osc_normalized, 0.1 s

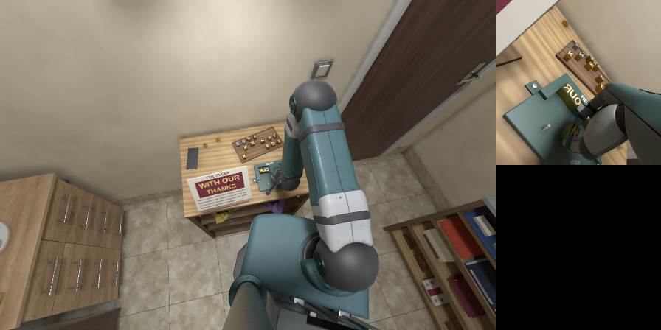R 408 156 42, 3 -11 -99, 85 53 -3, 9, tips 15 30 124, 15 63 125, 7 45 63. Base. Head 14 63. Camera 1 189 950, 44 11 -89, 24 -97 0

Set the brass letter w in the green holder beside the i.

[-0.003, 0.000, -0.010, 0.048, 0.030, -0.097, 1.00, 0.000, 0.000, 0.000, 0.000, 0.000, 0.000, 0.000, 0.000, 0.000, 0.000, 0.000, 0.000, 0.000, 0.000]
